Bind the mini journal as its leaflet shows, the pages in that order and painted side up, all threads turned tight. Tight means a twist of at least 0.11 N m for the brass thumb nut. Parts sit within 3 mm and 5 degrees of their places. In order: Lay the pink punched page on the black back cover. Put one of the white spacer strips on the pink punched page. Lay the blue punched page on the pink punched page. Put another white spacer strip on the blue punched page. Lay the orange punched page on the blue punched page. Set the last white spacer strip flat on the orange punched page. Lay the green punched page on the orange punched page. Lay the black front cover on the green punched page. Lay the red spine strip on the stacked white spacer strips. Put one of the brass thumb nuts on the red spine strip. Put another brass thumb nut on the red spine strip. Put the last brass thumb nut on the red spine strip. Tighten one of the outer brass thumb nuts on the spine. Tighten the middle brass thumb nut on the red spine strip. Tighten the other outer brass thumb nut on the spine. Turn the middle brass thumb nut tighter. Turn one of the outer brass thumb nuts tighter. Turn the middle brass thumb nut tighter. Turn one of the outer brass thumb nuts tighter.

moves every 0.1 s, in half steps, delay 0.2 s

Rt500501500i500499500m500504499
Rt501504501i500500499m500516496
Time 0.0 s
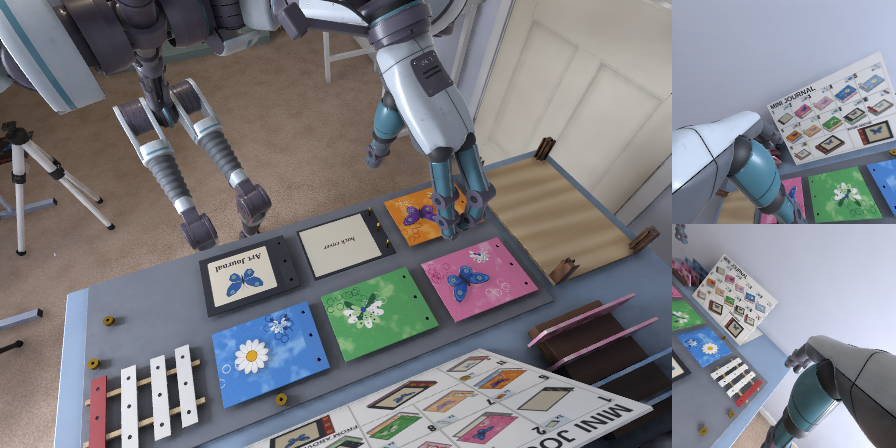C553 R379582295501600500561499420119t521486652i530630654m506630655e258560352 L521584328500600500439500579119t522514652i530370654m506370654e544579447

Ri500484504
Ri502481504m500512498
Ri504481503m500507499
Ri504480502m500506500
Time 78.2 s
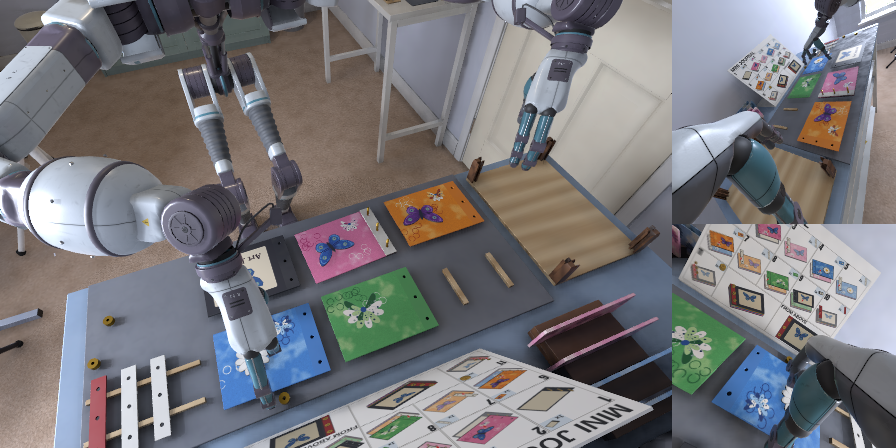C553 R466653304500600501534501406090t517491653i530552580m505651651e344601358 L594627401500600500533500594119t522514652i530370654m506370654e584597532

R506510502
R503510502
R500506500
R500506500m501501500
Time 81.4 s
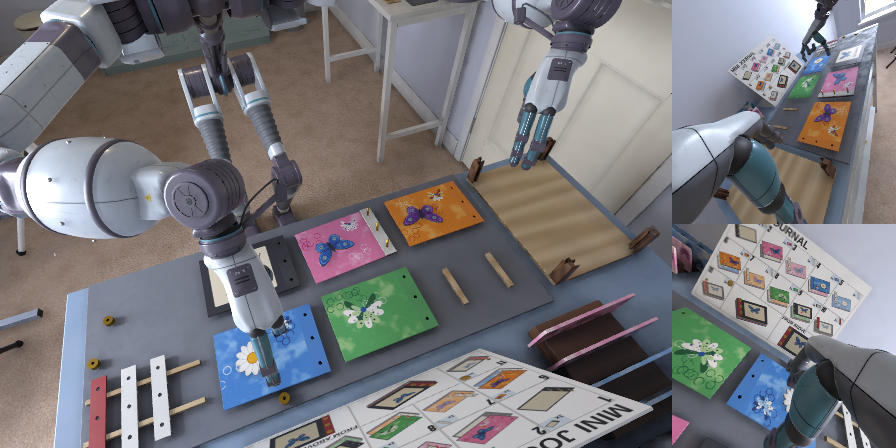C553 R469644309500600501535501406080t520496652i530552580m505642653e346597357 L594626402500600500533500594119t522514652i530370654m506370654e584596532

hold
R496508495
R492518490
R487526484500498500500
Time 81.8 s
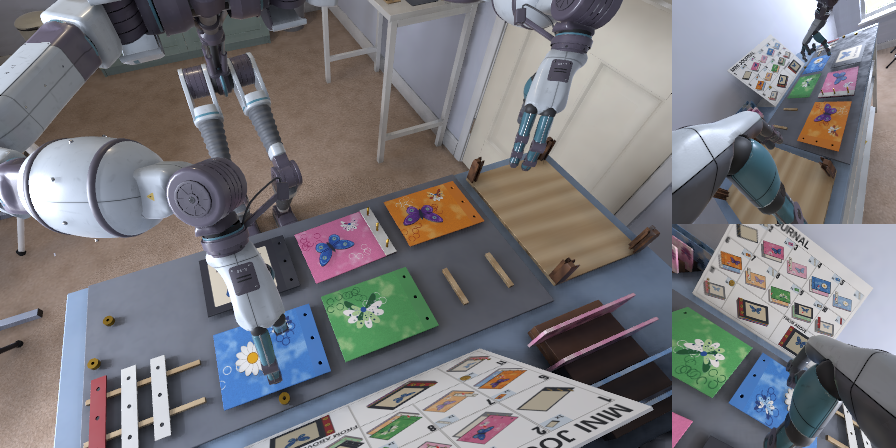C553 R469644309500600501534501406080t520496652i530552580m505641653e346597357 L594627401500600500533500594119t522514652i530370654m506370654e584597532

R486528481
R488524482
R492518487
R494510494
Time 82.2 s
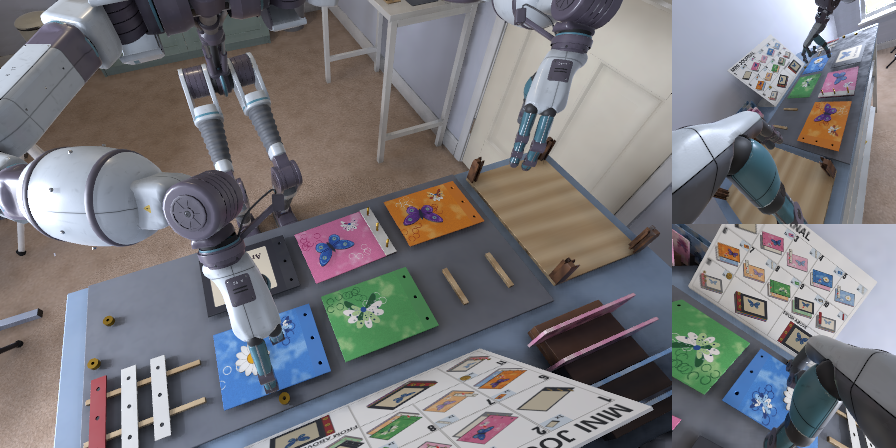C553 R467649306499600501535501406080t520496652i530552580m505641653e344599358 L594627401500600500533500594119t522514652i530370654m506370654e584597532

hold
hold
Rt498497501m500511497
hold
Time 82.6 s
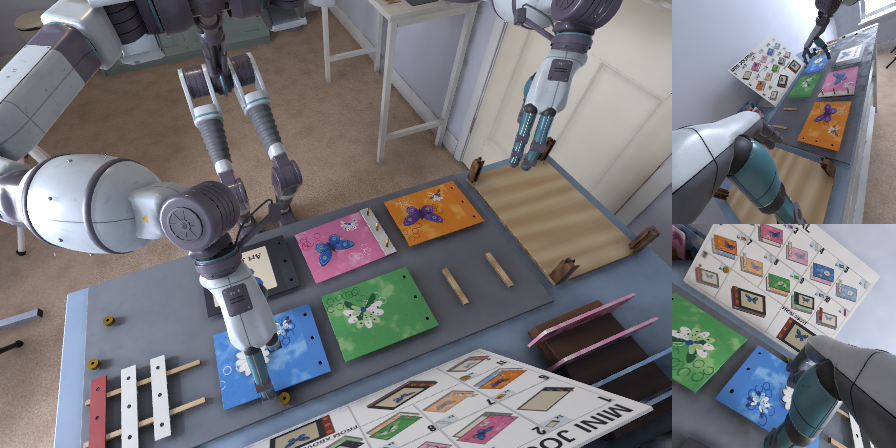C553 R466651305500600501535501406080t520496652i530552580m505641653e344601358 L594627401500600500533500594119t522514652i530370654m506370654e584596532

Rt499497501
Rt499497500
hold
hold
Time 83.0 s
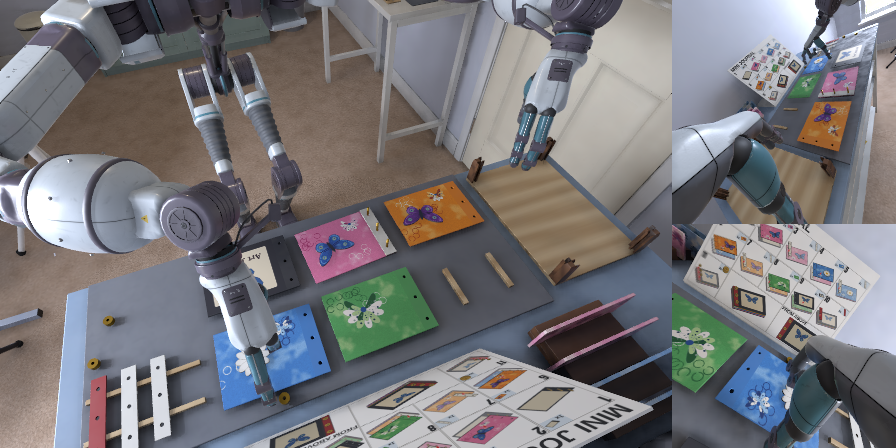C553 R466651305500600501535501406089t518493653i530552580m505652650e344601358 L594627401500600500533500594119t522514652i530370654m506370654e584596532

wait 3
R501504496500502500500
R501506491500504500500
R501512491
R502514497
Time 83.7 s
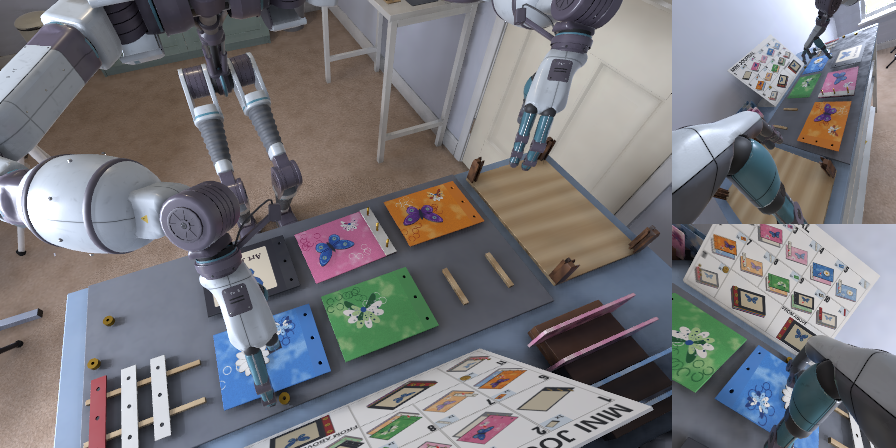C553 R466651304500600501535501406091t517491653i530552580m505652650e344601358 L594627401500600500533500594119t522514652i530370654m506370654e584596532

R504512501
R508508503
R506510502
R502512501
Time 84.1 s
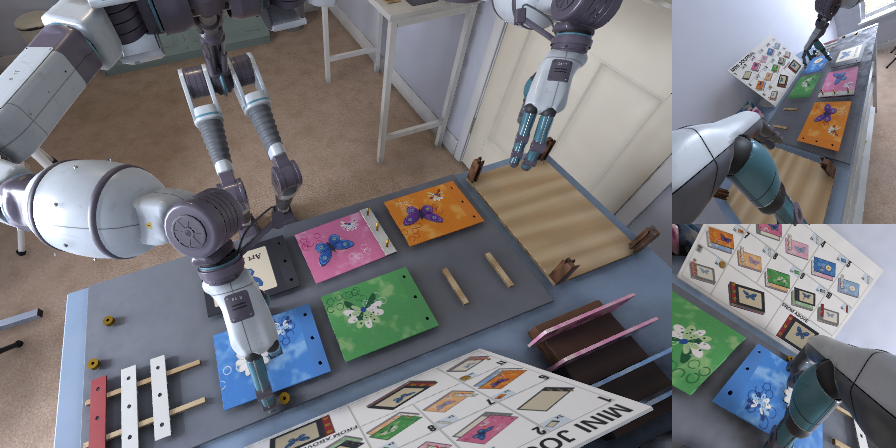C553 R466654303500600501534501406091t517491653i530552580m505652650e345602358 L594627401500600500533500594119t522514652i530370654m506370654e584597532

R500508500e500498500
Rt500501500e501492498
Rm501499501
Rt500502501
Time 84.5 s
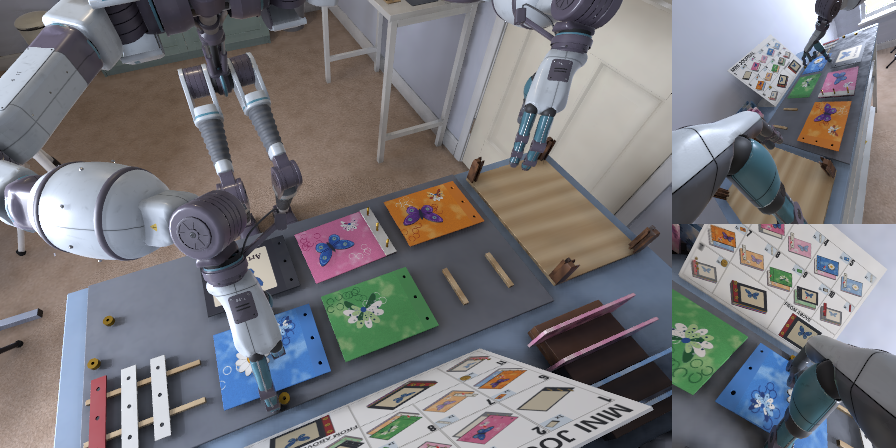C553 R467655304500600501534501406091t517490653i530552580m505652650e345603358 L594627401500600500533500594119t522514652i530370654m506370654e584596532

Rm502498501
R500508500t501503501
R500510500m502497501
R500512500t501504501
Rt501505501m501497501
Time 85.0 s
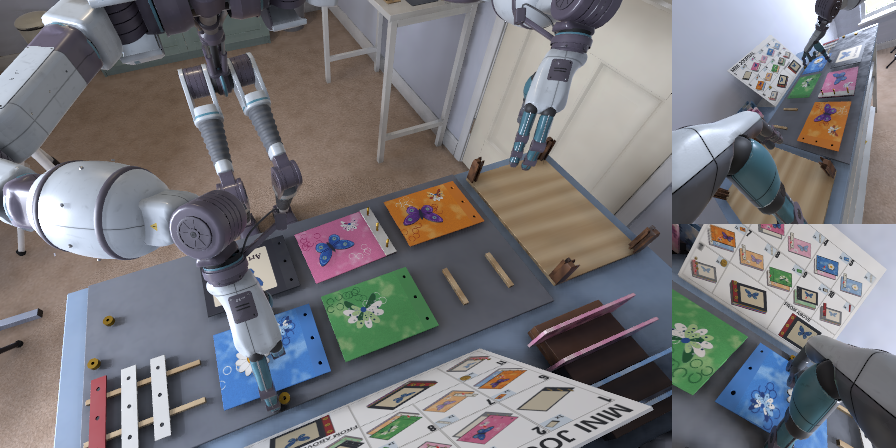C553 R467655304500600501533501406091t517491653i530552580m506652650e345602358 L594626402500600500533500594119t522514652i530370654m506370654e584597532

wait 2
Rt502509500m499486504
Rt503508500
Rt504511500m499486504
Rt505516500
Rt505516499
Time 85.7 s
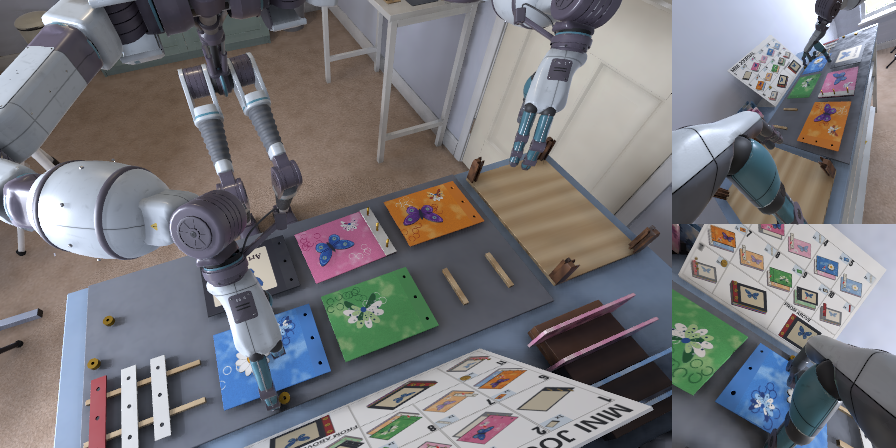C553 R467655304500600501534501406087t518492652i530552580m506649651e345602358 L594626402500600500533500594119t522514652i530370654m506370654e584597532

Rt504516500
R499516497500502500500t500500502
Rt499498502
Rt497497502
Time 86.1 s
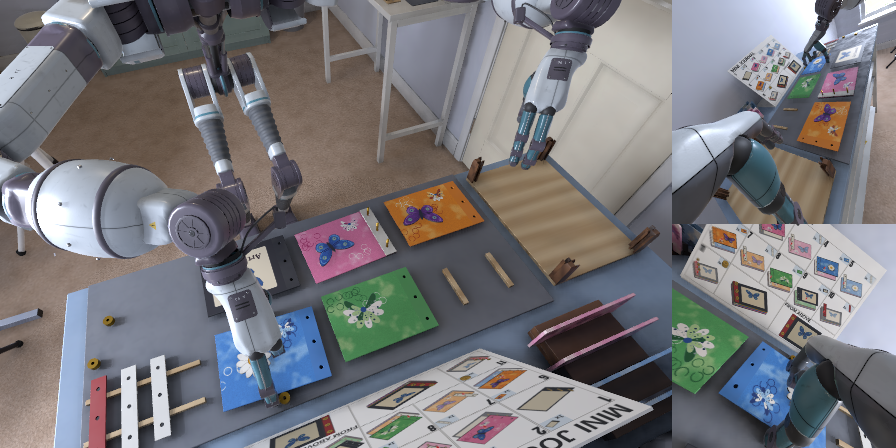C553 R467655304500600501534501406077t521502652i530552580m505647651e345602358 L594626402500600500533500594119t522514652i530370654m506370654e584597532

R499516502t497498501
Rt497500500
Rt498503499
R499512502
